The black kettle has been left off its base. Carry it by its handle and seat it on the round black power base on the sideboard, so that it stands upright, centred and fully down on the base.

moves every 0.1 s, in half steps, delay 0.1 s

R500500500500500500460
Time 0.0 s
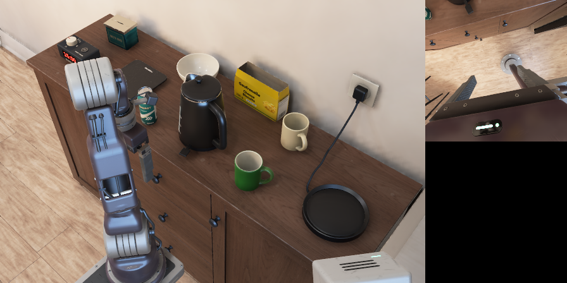C547 R445726435500600500575500434110e450619388

R509500510501502498460
R524502525505504493460
R544506546509506489500
R561508563513508484500
R574510577515510480460
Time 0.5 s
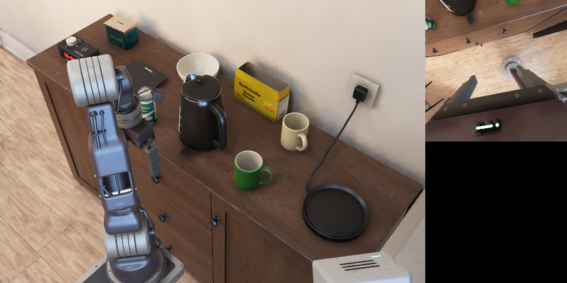C547 R451727441505600503573498431095e450619391

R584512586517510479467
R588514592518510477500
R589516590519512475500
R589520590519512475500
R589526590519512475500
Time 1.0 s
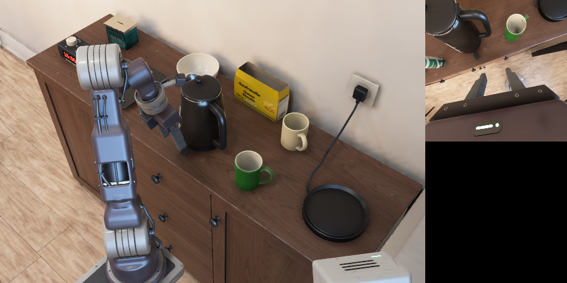C547 R472731462524596514565495424052e450624405

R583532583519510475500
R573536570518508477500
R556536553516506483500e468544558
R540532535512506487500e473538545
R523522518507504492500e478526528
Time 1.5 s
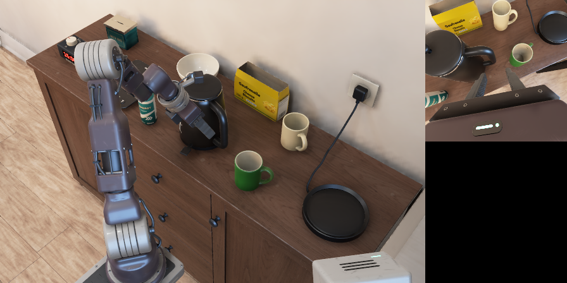C547 R490739478541588523558494419052e444634422

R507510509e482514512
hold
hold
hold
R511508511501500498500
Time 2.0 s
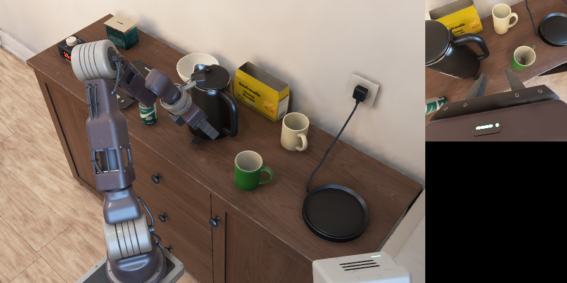C547 R492741480544587524557494418052e441638426

R523520522501500496500e500524528
R537528536504500495500e499538540
R544532546505500493500e496550548
R550532557506500491500e494560553
R555534561506500491500e500566554
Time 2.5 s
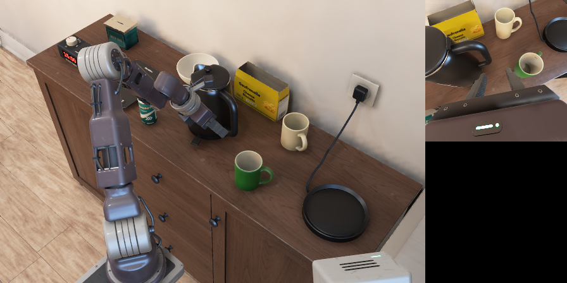C547 R500747488547584526557494418052e442644433

R552534558507500492500e506564550
R546532551e509558542
R538534539503498497500e514552534
R533536531
R527532519
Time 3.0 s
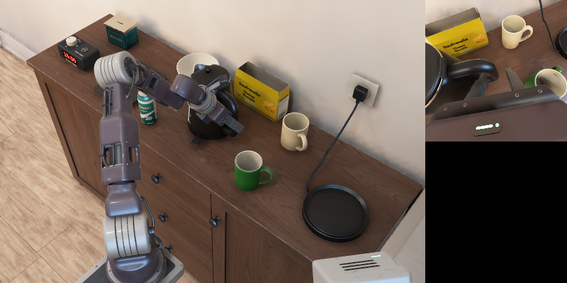C547 R512756499551581528556494418052e445659444

R518524514
hold
R503504503
hold
R502500501500500500460
R500500500500500500460
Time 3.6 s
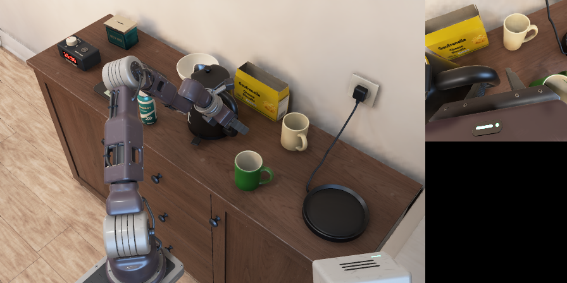C547 R515760502551581529557494418052e448664448

R500500500500500500460
R500500500500500500463
hold
hold
hold
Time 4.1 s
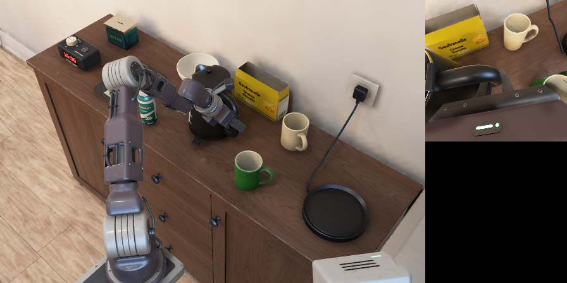C547 R515760502551581529557494418023e448664448

hold
hold
hold
R500490500
R500478500
R500462500
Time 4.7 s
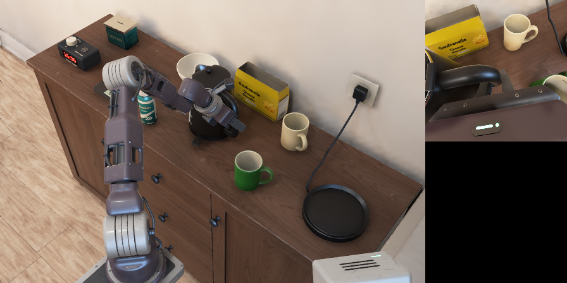C547 R515760502552581528557493418023e448664448

R500450504
R500448506
R498448506
R496464505
hold
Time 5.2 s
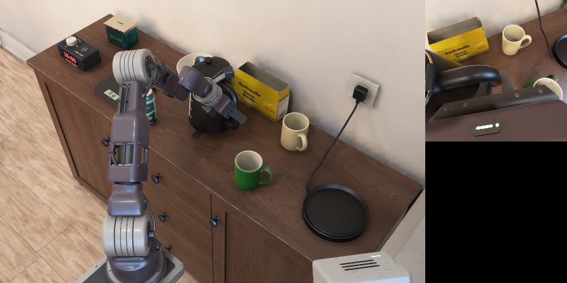C547 R515749501552581527557491418023e455655442

R499496504506500502500
hold
hold
R499494502
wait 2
R500494504
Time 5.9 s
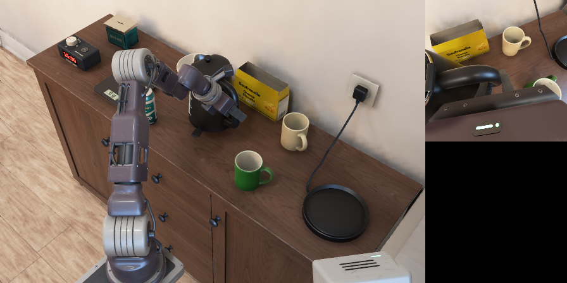C547 R515749501552581527557491418023e455654442

hold
hold
R497494503
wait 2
R499478497505504504500
R501462492505506504500
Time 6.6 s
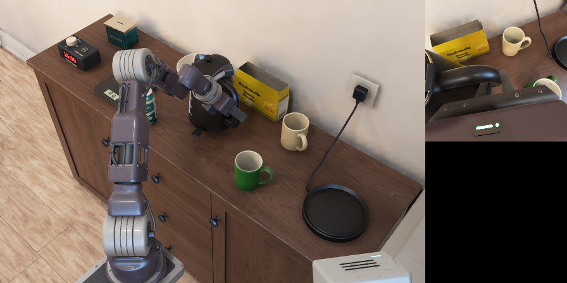C547 R515749502552581527556491418023e456654442

R512446477506510502500
R523442460506514502500
R535442439506520502500
R545448421506524502500
R553454407506528502500
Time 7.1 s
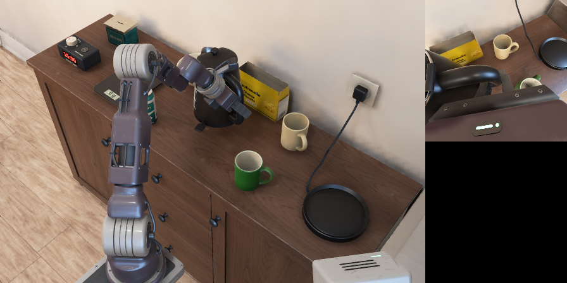C547 R519738494554581523549492413023e458645435

R555460401504530501500e516460455
R556466398504532501500e519464458
R553470394504534501500e518470462
R552472394506538502500e514474465
R552474392504540500500e517478468
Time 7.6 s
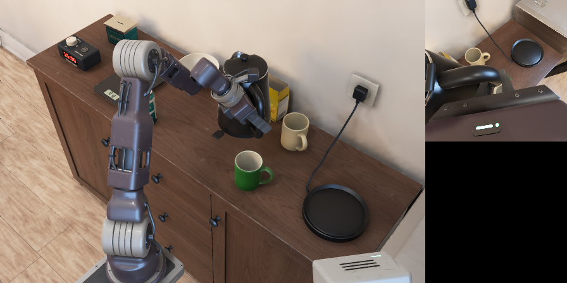C547 R531730469558581509526492404023e461636425

R553478394504540500500
R553482396504538500500
R550486402506540500500
R550488402504540500500
R553494405504540500500
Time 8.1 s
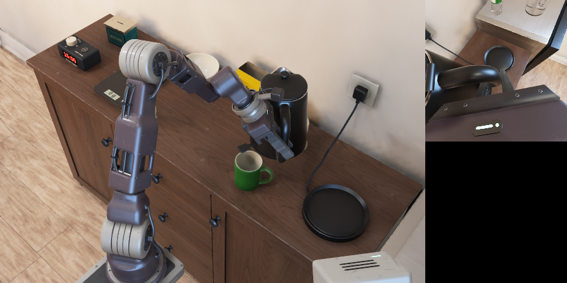C547 R544726442558581489492492401023e466633419

R555498406505538498500
R560508404505538498500
R558520409505534498500
R557536417505532498500
R548548433506526496500e555536518
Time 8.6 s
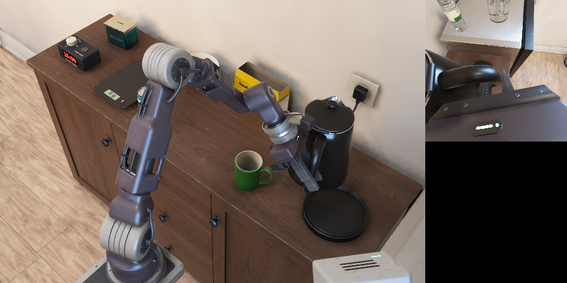C547 R557728418551581469459491409023e477636419

R534558453506520496500e547540523
R519560475505514498500
R505550493505508498500
R499534502505504498500
R500516506
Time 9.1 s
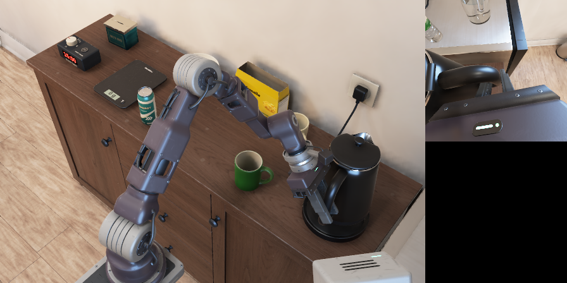C547 R564742406544580460444491418023e489646425

hold
hold
R500494504506500496500
hold
R499494502509500495500
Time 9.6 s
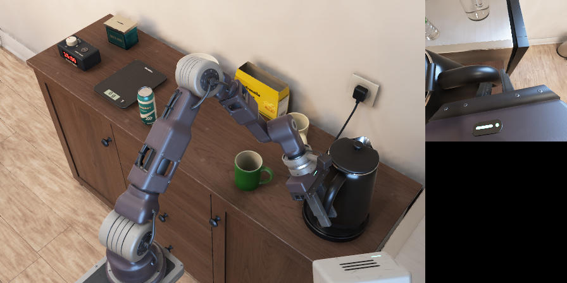C547 R564745406544581461443491418023e489648426

hold
hold
hold
R502508505
R501522507507500494500
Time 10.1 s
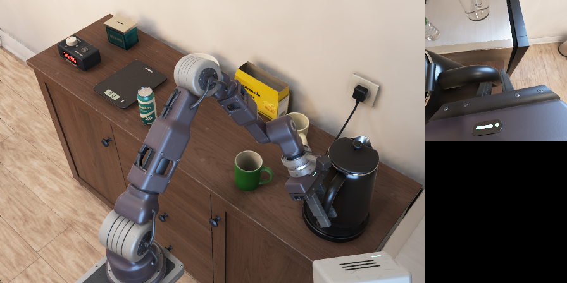C547 R564745406545581462443493418023e488648426

R501532507
R500534504504500495500
R501530503
R501524503
R501516503
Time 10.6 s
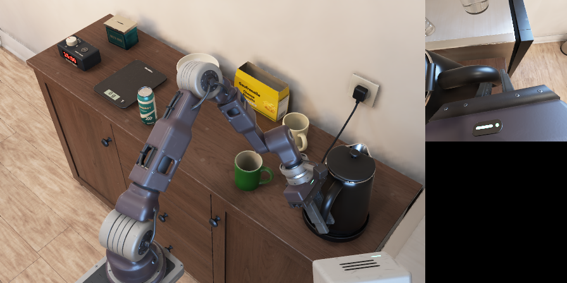C547 R564754407546580462443494418023e489655433

R499510504
R499502502
hold
hold
R499496502503500497500
hold
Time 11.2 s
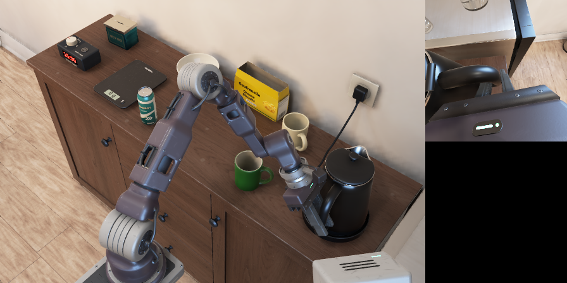C547 R564756407546581463443495418023e489658434

hold
hold
R499496502
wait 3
R500496500503500497529
R502500501500500500500
hold
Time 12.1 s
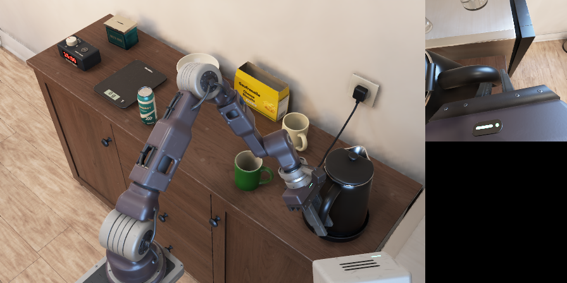C547 R564756407546581463443495418023e489658435

hold
hold
hold
hold
hold
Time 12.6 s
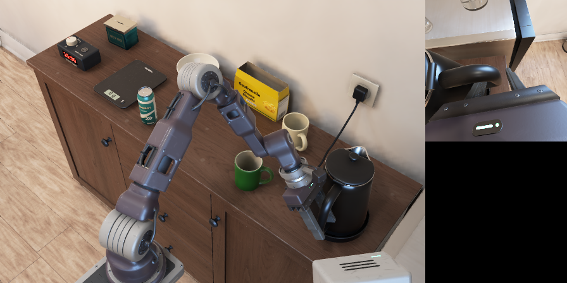C547 R564756407546581463443495418052e489658434

R499500497498500499500
hold
R499502497
hold
hold
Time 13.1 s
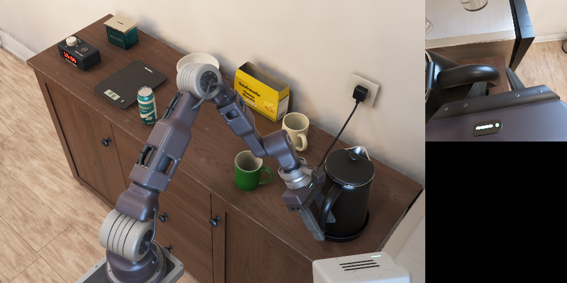C547 R564756407546580462443494418052e488658435

hold
R492484510
R482468519
R470448527
R465438529
R461430532
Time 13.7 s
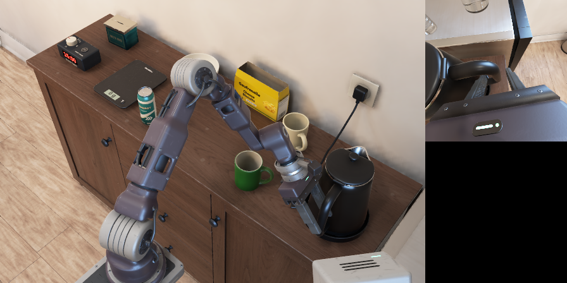C547 R561751410546580462443495418052e485653433

R461434532
R468442526
R474456522
R485476511
R494492504
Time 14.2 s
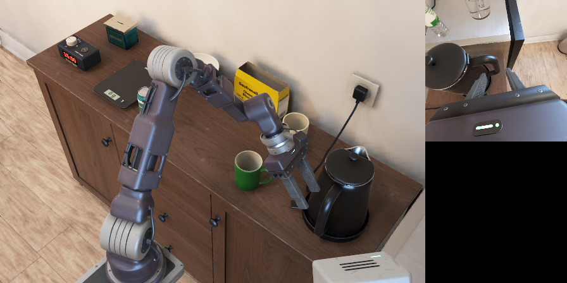C547 R552736417547580463443495418052e476641426

hold
hold
hold
hold
hold
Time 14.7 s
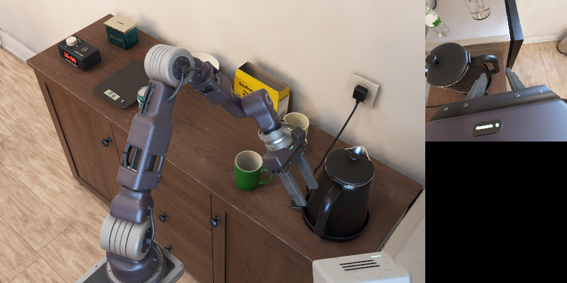C547 R552735417546580462443494418052e475640426

hold
hold
hold
hold
hold
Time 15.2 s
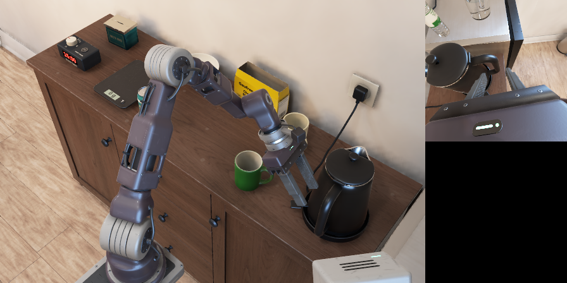C547 R552735417546580462443494418052e475640426

done
